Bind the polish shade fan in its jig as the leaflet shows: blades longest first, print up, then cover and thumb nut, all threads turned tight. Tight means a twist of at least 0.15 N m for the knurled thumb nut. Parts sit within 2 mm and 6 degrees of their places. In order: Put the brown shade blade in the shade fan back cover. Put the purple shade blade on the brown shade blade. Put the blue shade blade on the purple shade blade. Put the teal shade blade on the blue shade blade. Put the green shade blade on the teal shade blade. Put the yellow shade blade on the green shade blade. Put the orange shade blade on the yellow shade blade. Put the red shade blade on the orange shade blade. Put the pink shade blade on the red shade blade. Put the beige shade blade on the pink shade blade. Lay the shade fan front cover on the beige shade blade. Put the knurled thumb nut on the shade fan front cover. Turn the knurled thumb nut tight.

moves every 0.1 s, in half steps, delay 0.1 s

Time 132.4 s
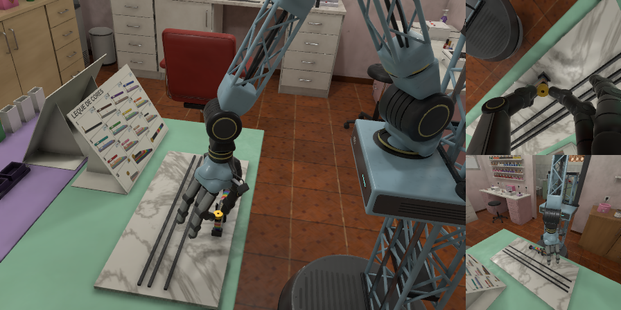C534 R503667439500600500413500452020t500476676i530595676m500520678r470595676e562498447

R500500500500610500500
R500500500498612499500
R500500500498612499500
R500500500500608500500t500508498m500488496
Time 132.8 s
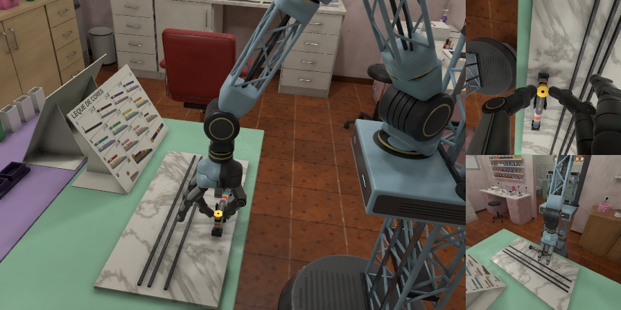C534 R503667439500600500401500516021t500476676i530595676m500520678r470595676e563499441

R501500498500592500500t500503499m500496499e513510449
R501502498500568500500t500499500m500501500
R500506500500518500500
R502508501500470500500t500499500
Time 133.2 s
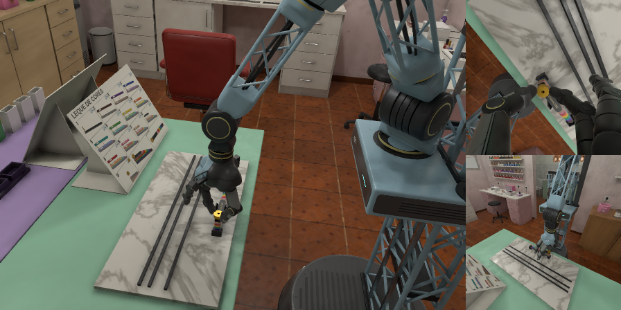C534 R503667439500600500434500575023t500475676i530595676m500521678r470595676e565501431

R502504501500426500500t500498500m500500499
R502500501502402501500t500497500m500501500
R500500500502388501500m500501500
R500500500500386500500t500499500
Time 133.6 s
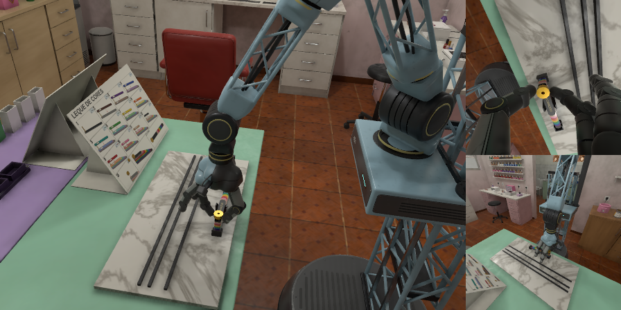C534 R503668439500600500408500540025t500473676i530595676m500522678r470595676e564500437

R499500502500388500500t500501500
R499498502500392500500i500530481m500499500r500530481
R500498500500408500500t500505500m500495500
R500498500500434500500
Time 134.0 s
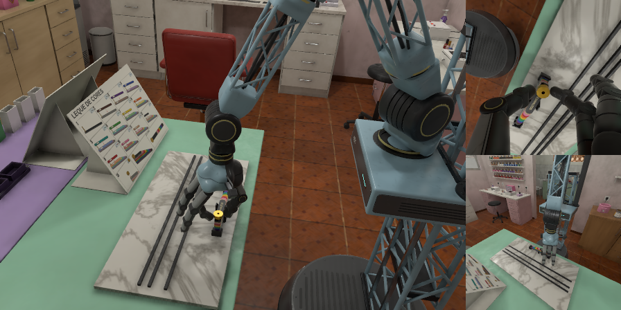C534 R503668439500600500411500454026t500473676i530612667m500522678r470612667e560499449

R502500501500482500500t500505500m500495500
R500500500500530500500t500502500m500497499e505502480
R500502500500574500500t500505498i500498502m500490496r500498502
R500502500498600499500t500509497i500494505m500484494r500493506
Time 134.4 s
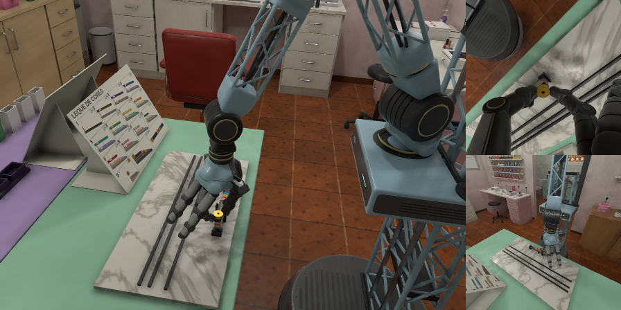C534 R503668439500600500413500451021t500476676i530624658m500520678r470624657e561499447

R502500501498610499500t500510496i500491508m500484494r500490508
R500500500500612500500t500510496i500492506m500484494r500491507
R501500498500612500500i500492506r500492506
R501500498500608500500t500508498i500495503m500488496
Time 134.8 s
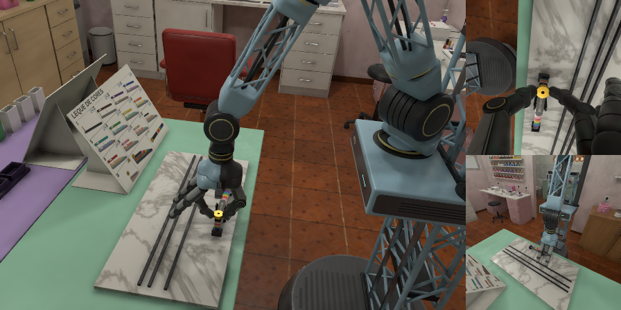C534 R503669439500600500403500526019t500477675i530615665m500519678r470614665e563500438

R500500500500592500500t500502500i500501499m500496499r500501499
R500500500500568500500t500499500i500505496m500501500r500505496e510510461
R500500500500518500500
R500500500500470500500t500499500i500503498r500503498
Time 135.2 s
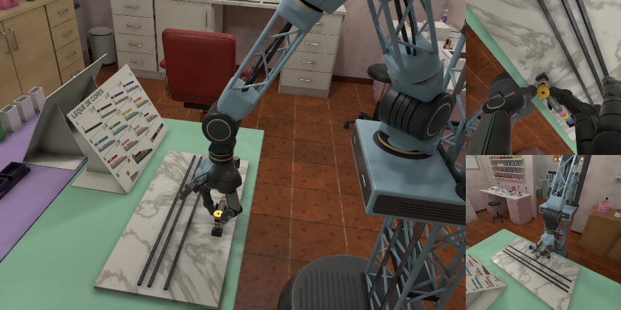C534 R503668439500600500434500575022t500476676i530615665m500521678r470615665e565501431

R500500500500426500500t500499500m500500499
R500500500500402500500t500497500m500502500
R500500500502390501500t500496500m500502500
R499498502502388501500
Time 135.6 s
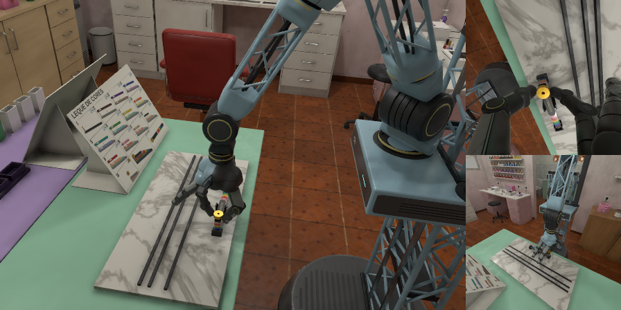C534 R503669439500600500405500531026t500474676i530617663m500523678r470617664e563500439

R500498500500388500500t500499500i500502498m500502500r500502498
R500498500500392500500t500502500i500508493m500498500r500508493
R500500500500408500500t500505500m500495500
R500500500500432500500t500505500e492498524
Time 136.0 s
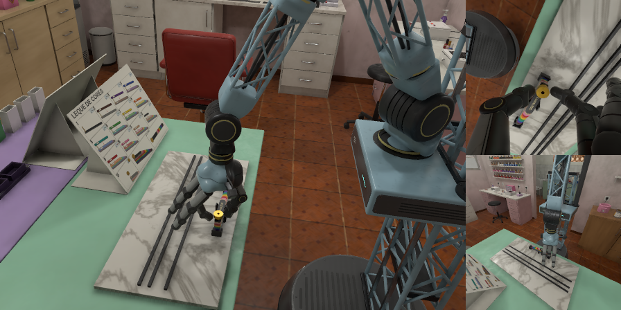C534 R503668439500600500411500455027t500473676i530622660m500523678r470621660e560499449

R500500500500482500500t500505500m500495500
R500500500500530500500t500502499m500497499
R502500501498574499500t500505498i500495504m500491497r500496504
R500500500498598499500t500509496i500493506m500485494r500493506
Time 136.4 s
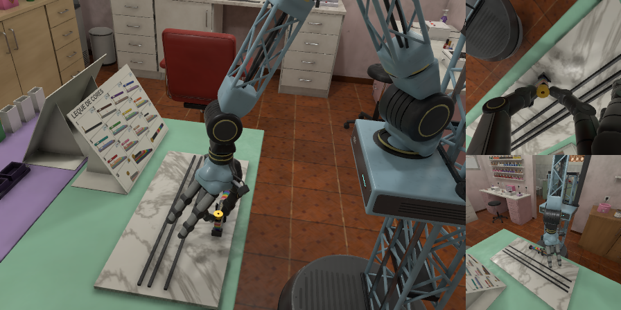C534 R503668439500600500416500446021t500476676i530625657m500520679r470624657e560499449

R500500500498610499500t500510496i500492506m500484493r500493506
R500500500500612500500t500511497i500492506m500484494r500492506
R502500501500612500500i500492506r500492506
R500500500500610500500t500508498i500495503m500488496r500495503
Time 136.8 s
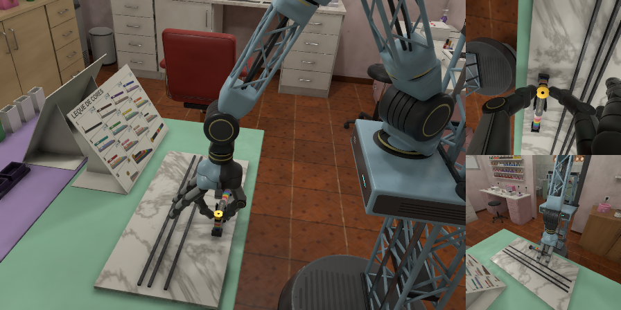C534 R503669440500600500403500526019t500477676i530615664m500519678r470615665e563500438

R500500500500594500500t500502499i500501499m500496499r500502499
R501500498500568500500t500499500i500505496m500500499r500506496
R501500498500518500500m500500499
R500500500500468500500t500499500m500500499e497500508
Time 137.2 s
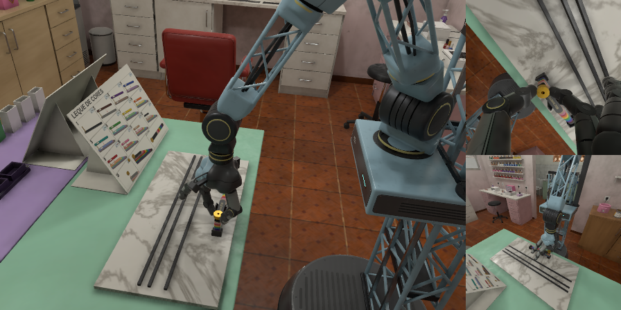C534 R503668440500600500432500573021t500476676i530614665m500520678r470616664e565501432

R499500502500426500500t500498500
R500500500500402500500t500497500m500502500
R500498500502390501500
R500498500502386501500
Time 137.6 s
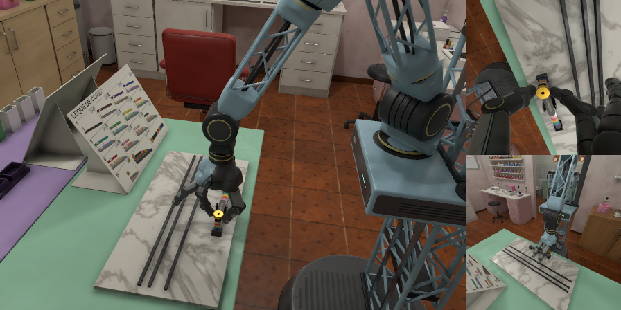C534 R503669439500600500405500531026t500473676i530616663m500522678r470618663e563500439

R500498500500388500500i500502499m500502500r500502499
R499500502500392500500t500502500i500508494m500499501r500507494
R499500502500408500500t500505500m500496501r500507494
R503500499500434500500t500505500i500505496
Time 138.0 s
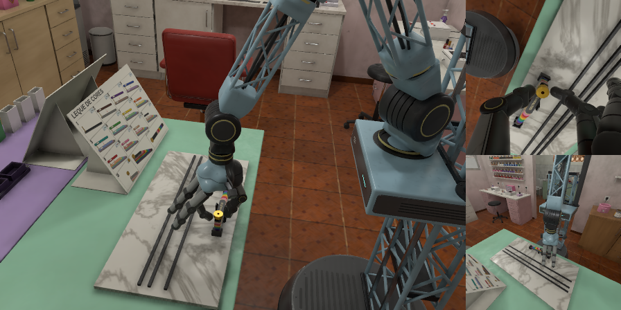C534 R503668439500600500407500462028t500473676i530620661m500524678r470619662e561499447

R500498500500482500500t500502500m500494500
R500500500500530500500t500502499m500495498
R500500500498574499500t500506497i500494505m500489495r500497503
R500500500498600499500t500511496i500493506m500484493r500492506
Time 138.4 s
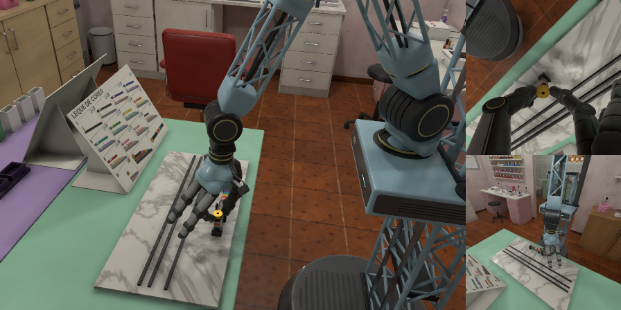C534 R503668439500600500416500445022t500475676i530625657m500521679r470625657e560499449

R502500501498610499500i500492506r500491508e513506445
R502500501500612500500t500511496i500492506m500485494r500492506
R500500500500612500500i500492506r500492506
R500500500500608500500t500508498i500495503m500488496r500495503
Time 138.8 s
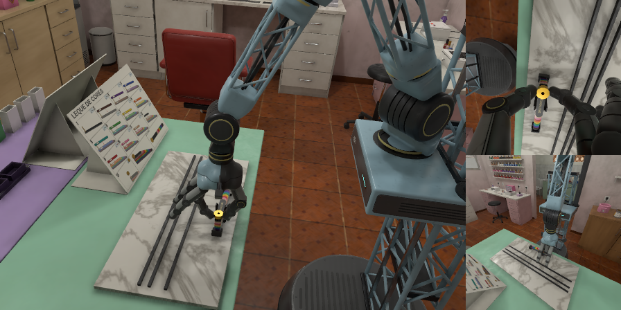C534 R503669439500600499401500516020t500476675i530616664m500519678r470616665e563500440

R500500500500592500500t500503500i500501499m500496499r500501499
R503500499501570498500t500499500i500505496m500501500r500505496
R500498500500540500500
Rt500499500r500503498
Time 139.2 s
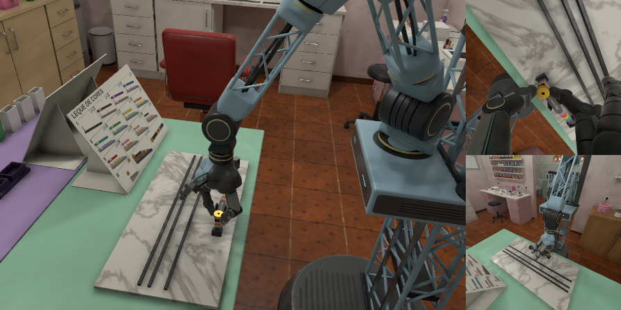C534 R503669439500600500432500573022t500476676i530613665m500521678r470613666e565501431

Rt500499500m500500499
Rt500497500m500502500
Rm500502500
R502500501
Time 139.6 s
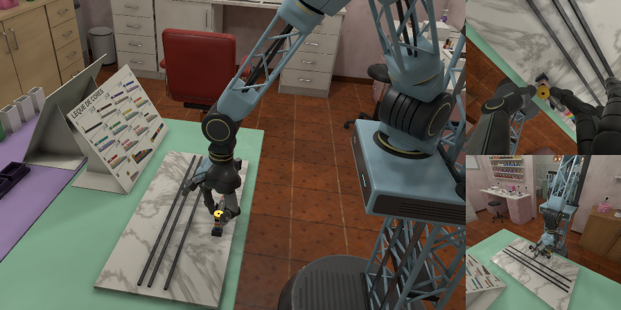C534 R503669439500600500437500578025t500474676i530616664m500522678r470616664e565502430

Rt500501500i500501500r500501500
Rt500501500i500505497m500502500r500504497
R500500500500496500500i500505497r500505496
R501500503500480500500i500504496m500501500r500505496
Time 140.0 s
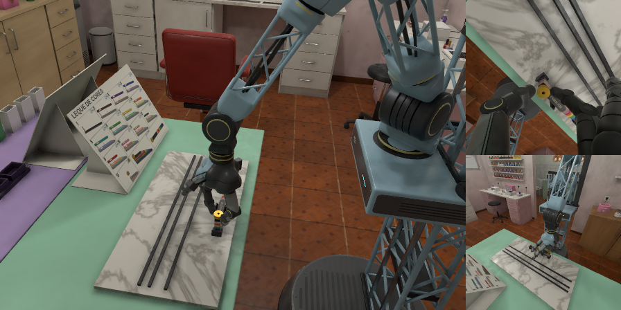C534 R503669439500600500437500577028t500473676i530619662m500524678r470618663e565501430

R501500503500456500500i500503497r500504496
R501500503500426500500i500505496r500503497
R502498501500402500500i500503497r500502498
R500498500500390500500i500504496r500503497
